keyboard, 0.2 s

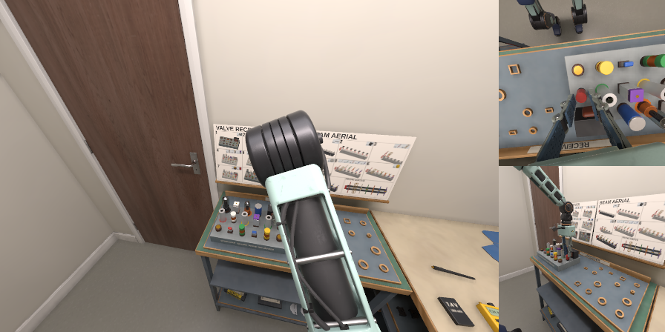R 137 604 482, 0 100 0, -100 0 4, 31. Base. Camera 714, 0 55 84, 100 0 0

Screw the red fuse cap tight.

> d1 r16
